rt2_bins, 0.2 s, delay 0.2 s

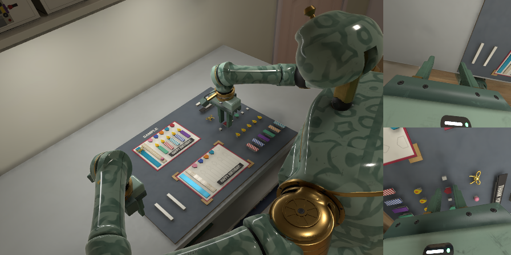R 484 -264 32, 0 -1 -100, 96 -27 1, 28. L 494 270 109, 0 0 -100, -26 -96 0, 60. Base. Camera 35 591 893, 43 -60 -67, -85 -51 -8

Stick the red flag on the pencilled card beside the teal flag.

0 128 128 128 128 128 128 191 128 128 128 128 128 128 116 128 128 128
